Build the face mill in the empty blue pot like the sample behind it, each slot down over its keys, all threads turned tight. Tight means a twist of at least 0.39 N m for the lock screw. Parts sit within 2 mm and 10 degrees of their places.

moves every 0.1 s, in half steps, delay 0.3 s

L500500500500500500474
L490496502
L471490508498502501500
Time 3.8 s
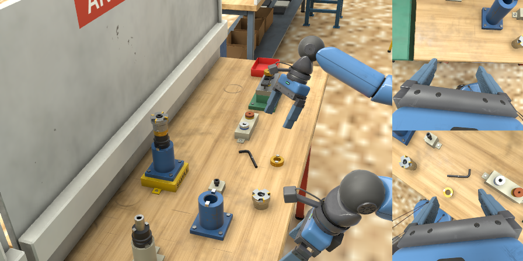C532 R552682548459589480459501591094e642652521 L537682414453586521546504589094e641653407

L448482517498504504500
L424476524500504507500
L409472527503500508500
L405468528504498509500
L406468529505498511500
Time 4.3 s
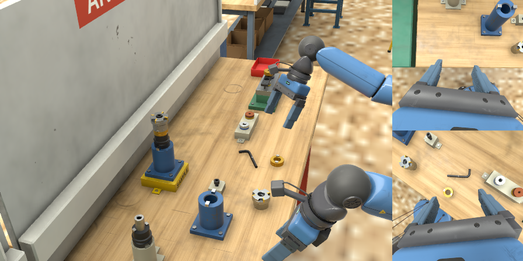C532 R552682548459589480459501591094e642652521 L526678418451585521548506587068e631652407

L406468529506498513500
L406466529508496511500
L404466531507494510500
L403468529507494510500
L405468528507494510500
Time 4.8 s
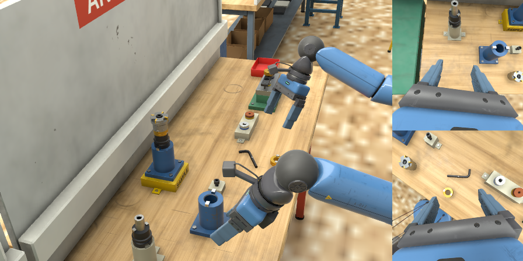C532 R552682548459589480459501591094e642652521 L500670426443579524545506589068e609647409

L405468528510494510500
L405466528510494510500
L407468528509494509500
L412470528507494507500
L427474522506494505500
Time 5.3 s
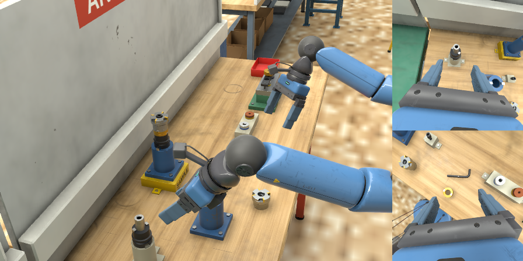C532 R552682548459589480459501591094e642652521 L470660434435571526540502592068e589637412

L449482514
L471490508
hold
hold
hold
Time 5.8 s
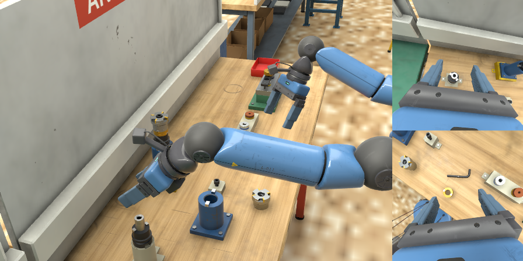C532 R551682548459589480459501591094e642652521 L455656439432568527537500593068e575624415

hold
R500504500 L499504498
R500518500e500518500 L500518500e500518500
R500536500e500536500 L500536500e502538499
R500548500e502546499 L500548500e502546499
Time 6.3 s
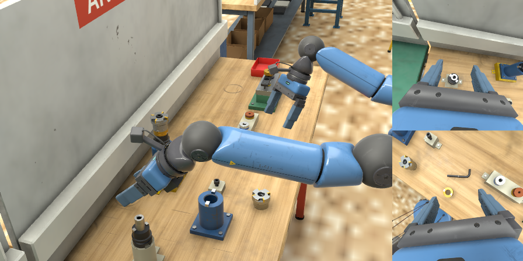C532 R552682548459589480459501591094e642652521 L456656439432568527537500593068e575624415

R500548500e502544499 L500548500e502544499
R500544500e502542499 L500546500e502544499
R500534500e498542501 L502534499e500542500
R500516500e497530502 L500516500e500530500
hold
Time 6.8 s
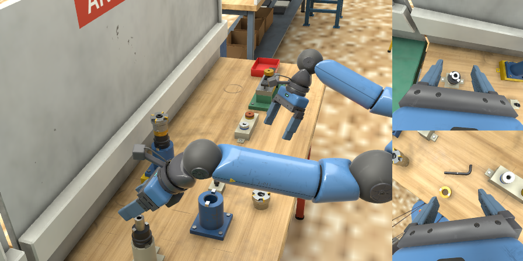C532 R552695548459589480459502591094e643663521 L456669439432568527537500593068e575635415

hold
hold
L502500499
hold
L500522500
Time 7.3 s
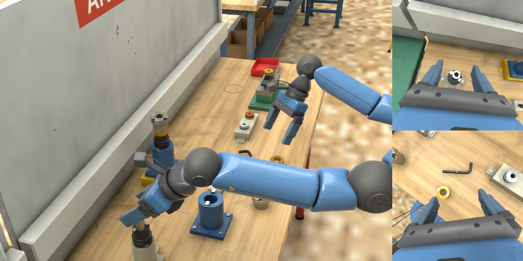C532 R551696548459589480459501591094e642667522 L456670439432568527537500593068e575639415

L501550502
L503564500
L502562499
L502542499
hold
hold
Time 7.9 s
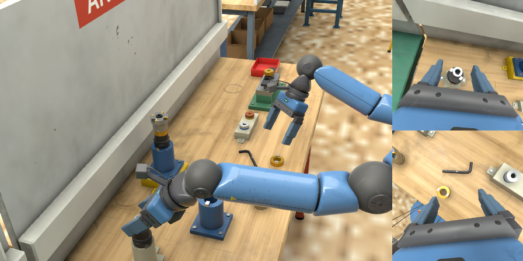C532 R551696548459589480459501591094e642667522 L456681439432568527537500593068e575640414

hold
L500500500
L500500500500500500460
L500500500500500500460
L500500500500500500460
hold
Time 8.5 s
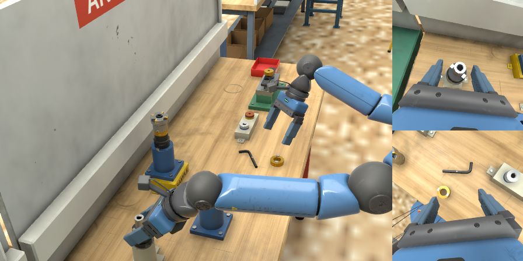C532 R551696548459589480459501591094e642667522 L456685439432568527537500593068e575640414

L502498499500500500460
L502498499500500500460
L502498499500500500490
R502500499 L500498500500500500490
L500498500500500500490
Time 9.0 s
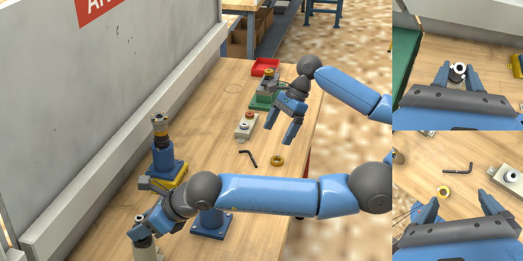C532 R551696548459589480459501591094e642667522 L456685439432568527537500593039e575640415

hold
hold
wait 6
L502474499
L502448499
L499424498
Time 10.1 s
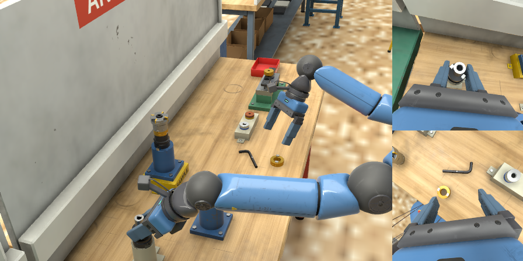C532 R552697547459589480459501591094e642667521 L456685439432568527537500593039e575640415

L503414500
L503412500
L505418504501502502500
L518442515501508502500
L533468526501518502500
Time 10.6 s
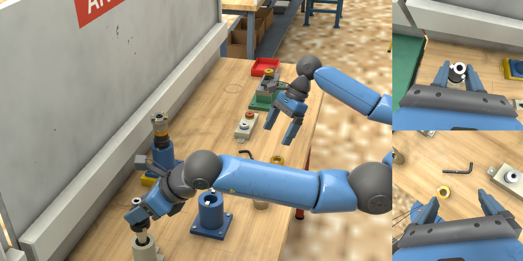C532 R551697547459589480459501591094e642667521 L456668439432569527536500593039e575639415

L544486535501528502500
L548490540501534502500
L550492540498538501500
L552490539498540501500
L551488538501538502500
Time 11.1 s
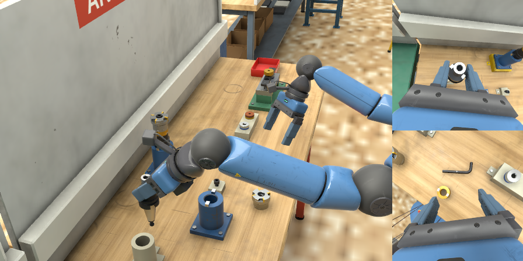C532 R551697547459589480459502591094e642667521 L465660446438568539554500584039e577642414

L551490538501538502500
L551490538500538500500
L552490536500538500500
L554492538501540502500
L554496538501540502500
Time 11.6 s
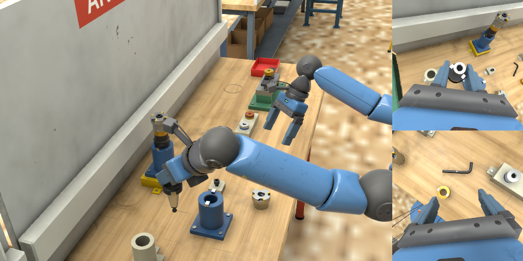C532 R551697547459589480459501591094e642667521 L479658457458568560582500557039e579644414

L555498540502538499500
L555498540502536499500
L551500538500524500500
L545502532501512502500
L528500519
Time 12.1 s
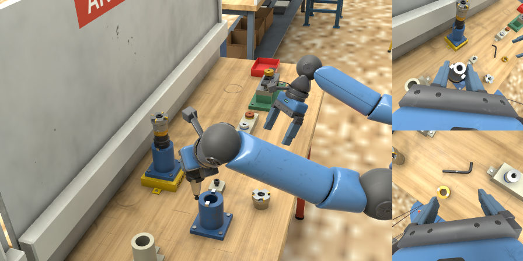C532 R551697547459589480459501591094e642667521 L493658468481568571596500526039e580644415

L512498506500502500500
hold
hold
hold
hold
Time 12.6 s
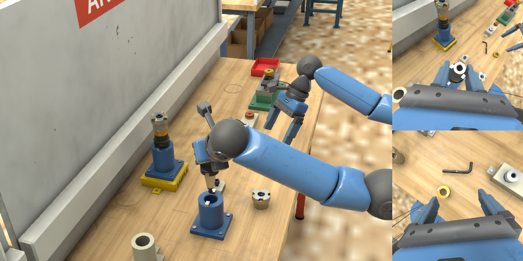C532 R552697548459589480459501591094e642667521 L498659471483568571597500523039e583646417

L502514499
L502536499
L502550499
L502554499
L502556499
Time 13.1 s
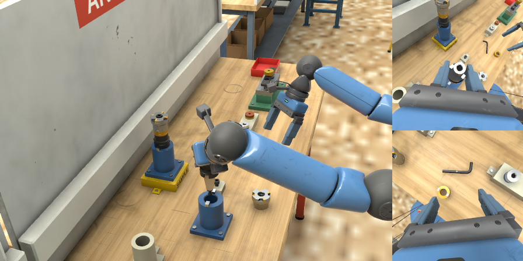C532 R552697548459589480459501591094e642667521 L498665471483568571597500523039e584647417

L502550499
L502536499
L502520499
L503514498
L503510498
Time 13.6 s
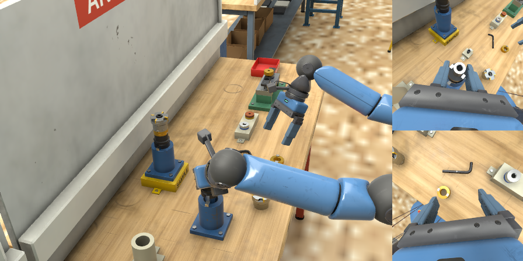C532 R551697547459589480459501591094e642667521 L498679471483568571597500523039e586649417

L502504499
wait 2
R501498502500500500470 L501500502500500500529
hold
R502500499 L502500499
hold
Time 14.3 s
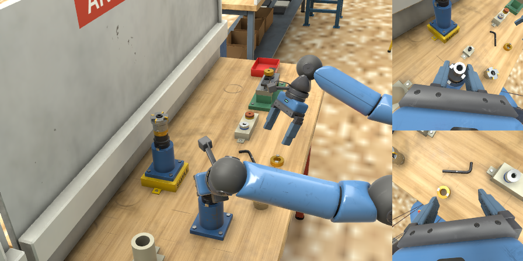C532 R551697548459589480459501591094e642667522 L498681471483568571597500523039e587649416

hold
hold
hold
hold
R499498488499496506500 L503488490
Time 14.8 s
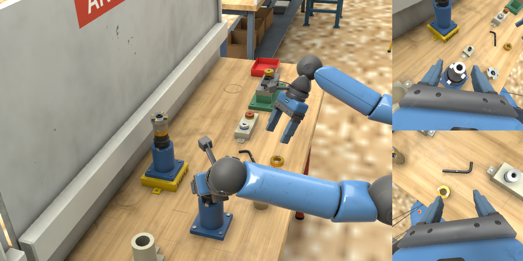C532 R552697547459589480459502591064e642667521 L498681471483568571597500523068e587649416

R496500466496486512500 L507468475498502504500
R493500456492480520500 L517472459495500511500
R496500459487478526500 L531500447489490520500
R495504462484480526500 L541522440486484525500
R492510457486484522500 L545526442482482527500
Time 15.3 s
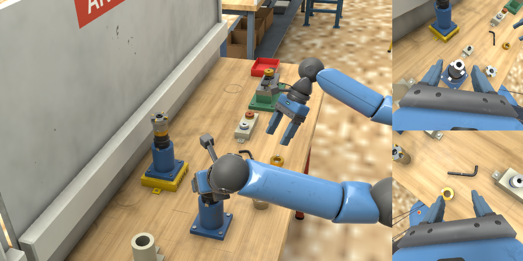C532 R551697542454585474451500587064e645667520 L500677466481569570597504523068e589651414

R490510465490488514500 L548524449478482528500
R496506483 L552520456474484526500
L555518459472488522500
R500500500 L556518461469490519500
L555516464472492515500
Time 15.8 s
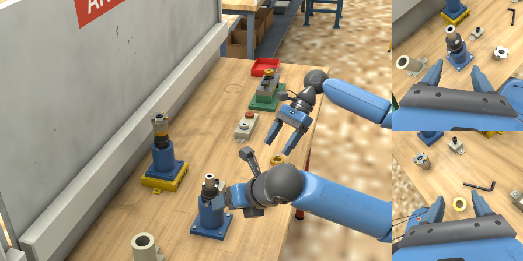C532 R549699533446573459440500580064e649668518 L514683450451572549587536534068e616664411

L549514468480494509500
L534510479489496505500
L515506490
hold
hold
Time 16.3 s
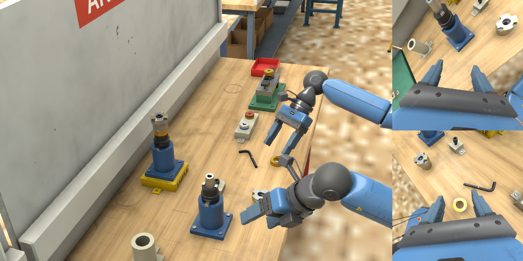C532 R549699533446573459440500580064e649668518 L526687443441574532581551531068e635668409

hold
hold
hold
L503500500
hold
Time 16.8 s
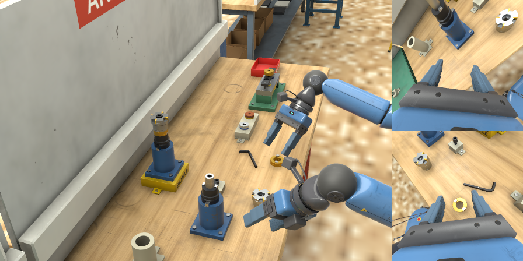C532 R549699533446573459440500580064e649668518 L526687442441574532581551531068e635668409

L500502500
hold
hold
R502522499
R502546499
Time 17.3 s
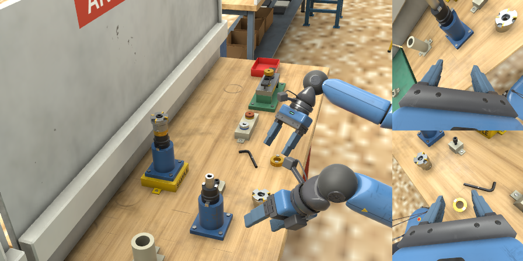C532 R549699533446573459440500580064e649668518 L526687442441574532581551531068e635668409

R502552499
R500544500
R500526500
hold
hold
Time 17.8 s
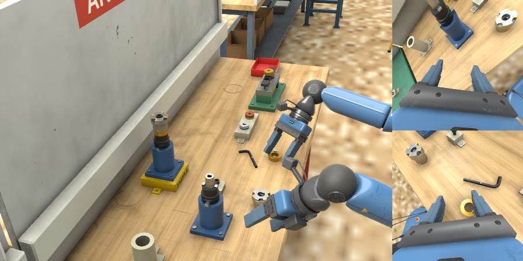C532 R549707533444572459440499580063e650668517 L526687442441574532580551531068e635668409

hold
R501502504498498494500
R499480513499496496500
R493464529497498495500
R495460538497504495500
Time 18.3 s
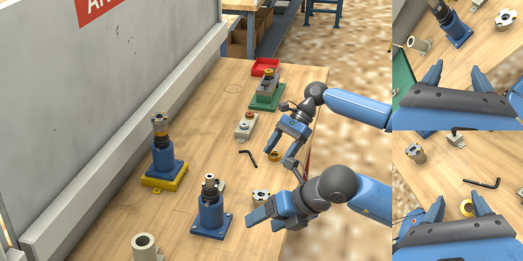C532 R549707533444572460439497579064e651668517 L526687442441574532581551531068e635668409

R498474526498504497500
hold
hold
R500500500
R500500503500498500500
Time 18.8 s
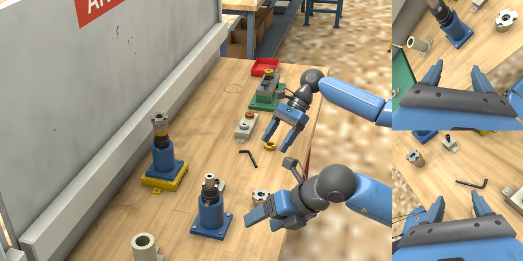C532 R548700539445573459440500580064e646667520 L526687442441574532581551531068e635668409

R500500510500490500500
R500500517498482501500
R501500522498474501500
R499498520500470500500
R499498520500468500500
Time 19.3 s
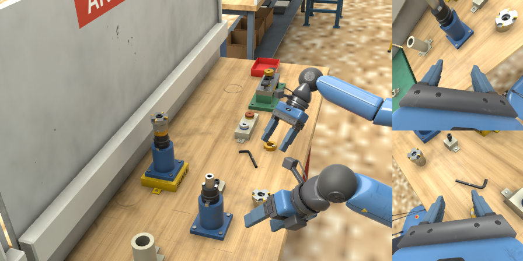C532 R548700541448573455434500575064e643667522 L526687442441574532581551531068e635668409

R500498517500466500500
R501498519500466500500
R501498519501468502500
R503498518501468502500
R504500519500468500500
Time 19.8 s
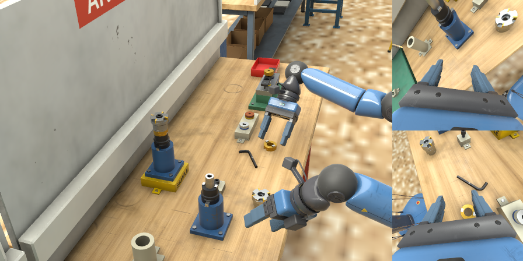C532 R548700547464572441414500552064e632663532 L526687442441574532581551531068e635668409

R501498522499474498500
R501498522499480498500
R500498514502488499500
hold
R502500499500500500500
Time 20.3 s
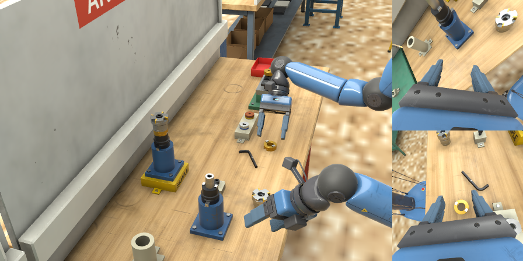C532 R548700552481572433404500528064e622657541 L526687442441574532581551531068e635668409

R502500499
R500504500
R500524500504498499500
R500544500509494499500
R499550498508494497500
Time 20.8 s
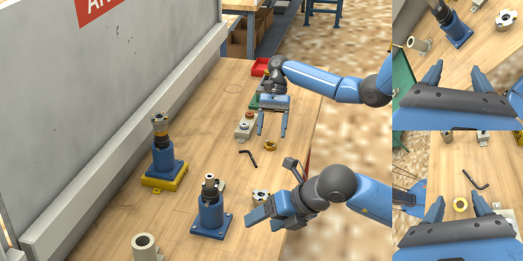C532 R548700553482572433403500526064e621657542 L526687442441574532581551531068e635668409

R499544498
R500526497503500500500
R500508500503500500500
R502504499
hold
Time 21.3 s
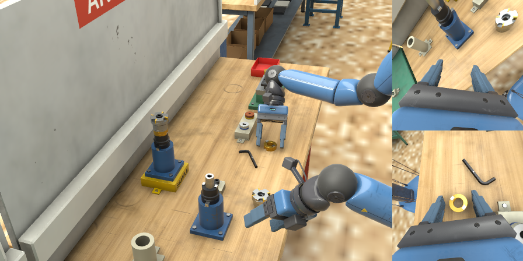C532 R548710553485575436403500523064e620656542 L526687442441574532581551531068e635668409

R502504499500500500460
R502504499500500500460
R502504499500500500460
hold
R500504500500500500460
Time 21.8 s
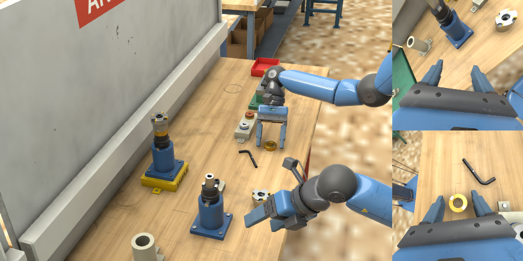C532 R548710553485576436403500523057e619656542 L526687442441574532581551531068e635668409

R500504500500500500490 L498500501
R500504500500500500490
R500504500500500500490
hold
hold
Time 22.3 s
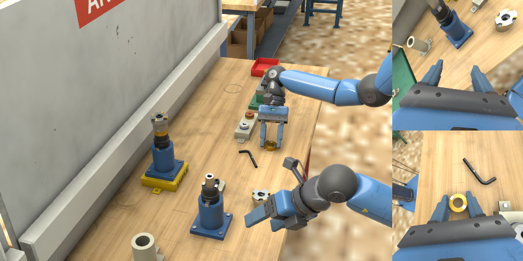C532 R548710553485576436403500522041e620656542 L526687442441574532581551531068e635668409

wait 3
R498482497
R492460489500502500500
R477448460500508500500
R463448430500514500500
R453448416500520500500
R452448414500528500500
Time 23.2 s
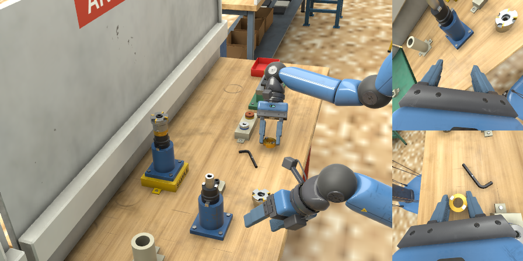C532 R545702547483576437404500526041e620658539 L526687443441574532581551531068e635668409

R450448415498532501500
R450448418498532501500
R450450418498532501500
R450448418498532501500
R450448418498532501500
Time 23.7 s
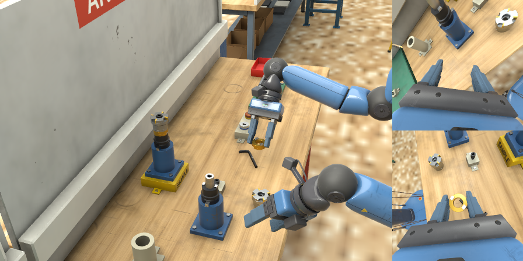C532 R531688523467576445414500551041e623661528 L526687442441574532581551531068e635668409

R451448420500532500500
R451448420500532500500
R451448420500532500500
R451450420498532501500
R451454420498530501500
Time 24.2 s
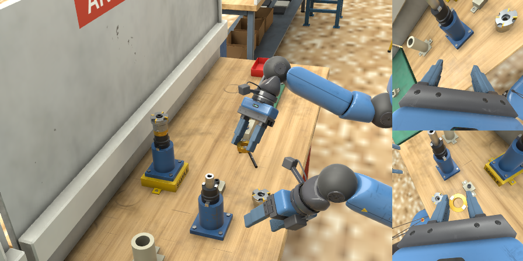C532 R517674501452576457433500575041e620661519 L526687442441574532581551531068e635668409

R449462421500528500500
R451470420500524500500
R451484420500514500500
R453500423500506500500
R463514440
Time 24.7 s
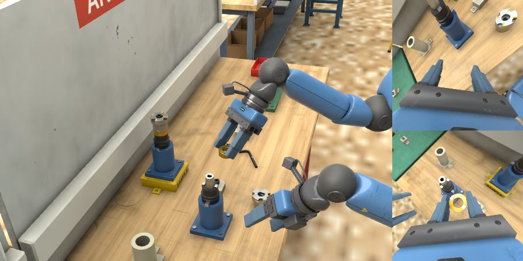C532 R504664479442576470454500589041e610656508 L526687442441574532581551531068e635668409

R476522463
R490516485
hold
hold
hold
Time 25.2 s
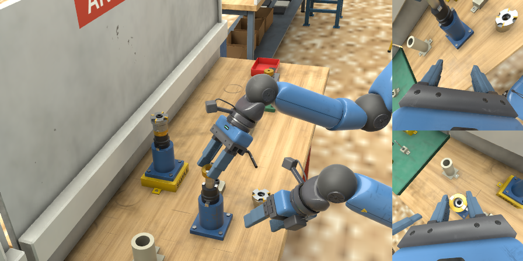C532 R496668467442576471456500590041e603651502 L526687442441574532581550531068e635668409

R500512500
R501524502
R501528502
R501526502
R501524502
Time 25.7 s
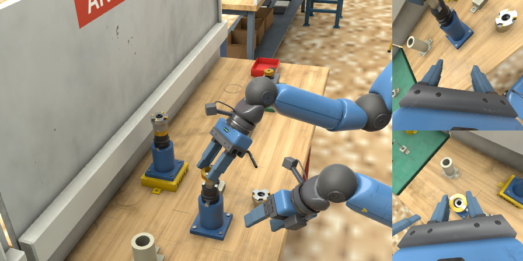C532 R496670467442576471456500590041e604651502 L526687442441574532581550531068e635668409

R501518502
R500516500
R500514500
R502508499
hold
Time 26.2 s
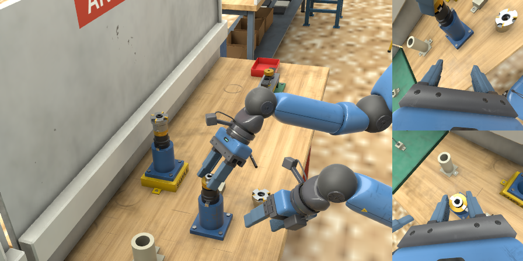C532 R496677467442576471456500590041e605652502 L526687442441574532581550531068e635668409

hold
R503508500502500499533
hold
hold
hold
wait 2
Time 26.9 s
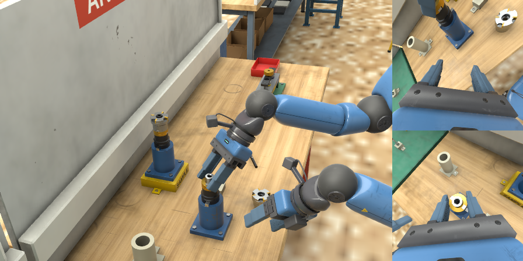C532 R496677467441575471456500590041e606653503 L526687442441574532581551531068e635668409

hold
hold
R510490503
R525478512
R545492522501498502500
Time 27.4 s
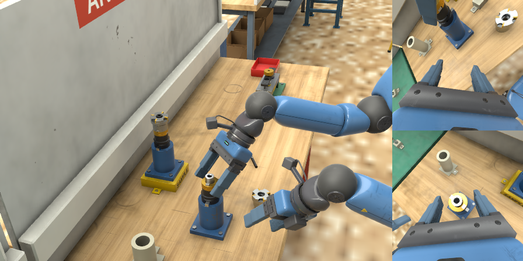C532 R496678467441576471456500590074e606653502 L526687442441574532581550531068e635668409

R563528531502496506500
R576554539502496510500
R580562544501498512500
R578560545497502507500
R578560545496506501500
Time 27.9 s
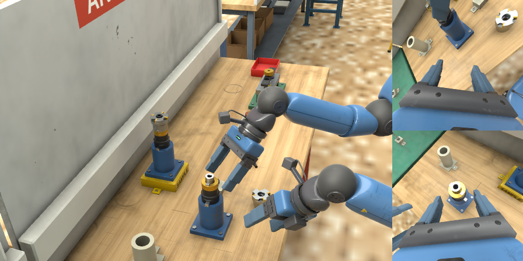C532 R510681474439574471454496589074e621661507 L526687442441574532581550531068e635668409

R568552538493506497500
R548540527495506496500
R529526517496504498500
hold
hold
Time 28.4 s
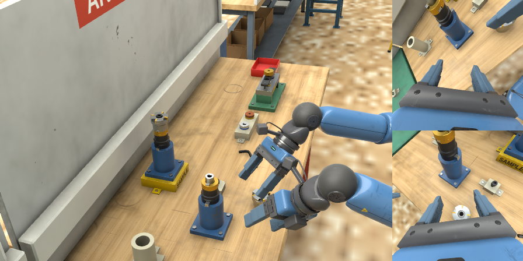C532 R529696485436571471458499591074e644667513 L526687442441574532581551531068e635668409

hold
R502500499
R502510499
R500528500
R500540500
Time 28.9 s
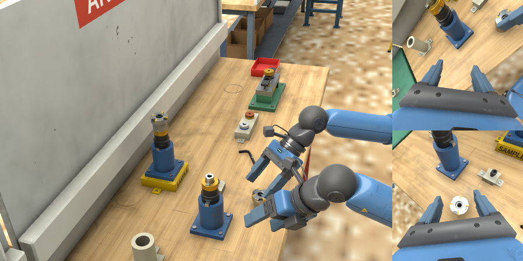C532 R530697486436571471458500591074e646667513 L526687442441574532581550531068e635668409

R499542498
R499530498
R500512500
hold
hold
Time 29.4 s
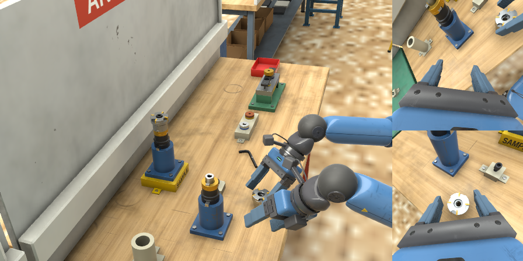C532 R530706485437571471458500591074e646668513 L526687442441574532581551531068e635668409

hold
R500500500500500500460
R500500500500500500460
R500500500500500500460
hold
R500498500500500500460
R500498500500500500460
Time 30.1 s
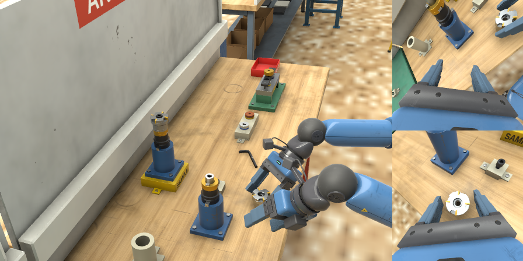C532 R530707485437571471458500591070e646668513 L526687442441574532581551531068e635668409

R500498500500500500490
R500498500500500500490
R500498500500500500490
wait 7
R502496499
hold
hold
hold
R497470500
R492444496500496500500
